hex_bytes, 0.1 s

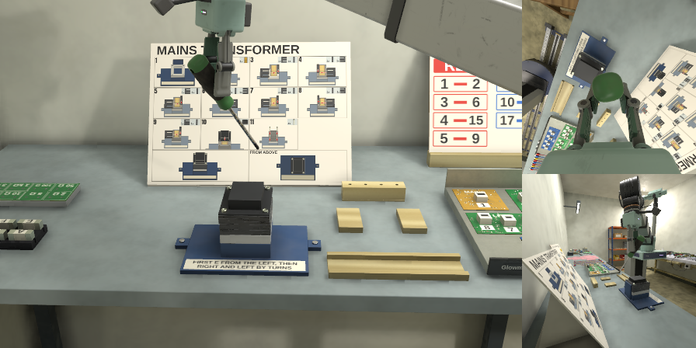R -75 240 881, -10 99 -5, -49 0 87, 32. Base. Camera 505, -1 41 91, 100 2 0

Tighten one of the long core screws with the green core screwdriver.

85E762819847939773BBA800800800
